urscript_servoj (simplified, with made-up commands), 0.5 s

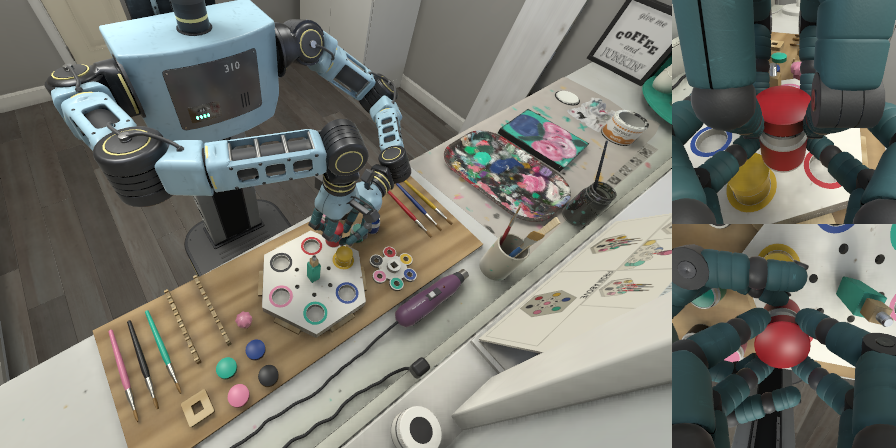R joints 98 0 -90 69 -83 92 -35, 475 72 138, 0 0 -100, 25 -97 0, 15, tips 19 -16 129, 19 15 130, -19 13 129, -19 -15 130. L joints 21 52 -32 111 119 -43 24, 474 76 123, 26 -94 -21, -97 -26 -1, 78, tips 19 47 131, 19 -47 131, -19 -23 130, -19 23 129. Torso joints 580. Base. Camera 789 -194 720, -44 38 -81, 57 82 7
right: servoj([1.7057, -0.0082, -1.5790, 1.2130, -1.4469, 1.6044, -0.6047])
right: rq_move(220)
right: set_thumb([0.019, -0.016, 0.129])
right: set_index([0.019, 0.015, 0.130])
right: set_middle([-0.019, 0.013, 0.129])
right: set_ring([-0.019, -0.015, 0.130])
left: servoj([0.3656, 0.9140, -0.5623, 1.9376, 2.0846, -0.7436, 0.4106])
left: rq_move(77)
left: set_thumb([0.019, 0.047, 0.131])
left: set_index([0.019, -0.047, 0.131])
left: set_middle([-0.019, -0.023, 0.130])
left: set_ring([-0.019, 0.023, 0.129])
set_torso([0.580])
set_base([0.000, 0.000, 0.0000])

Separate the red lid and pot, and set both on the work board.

right: servoj([1.7264, 0.3776, -1.5913, 1.6228, -1.4292, 1.5974, -0.5819])
right: rq_move(254)
right: set_thumb([0.019, -0.005, 0.125])
right: set_index([0.020, -0.006, 0.120])
right: set_middle([-0.018, -0.003, 0.121])
right: set_ring([-0.018, 0.006, 0.120])
left: servoj([0.1422, 1.0749, -0.3652, 1.9596, 2.3216, -0.8436, 0.2065])
left: rq_move(78)
left: set_thumb([0.019, 0.047, 0.130])
left: set_middle([-0.019, -0.007, 0.124])
left: set_ring([-0.019, 0.007, 0.123])
set_base([0.000, 0.000, 0.0001])
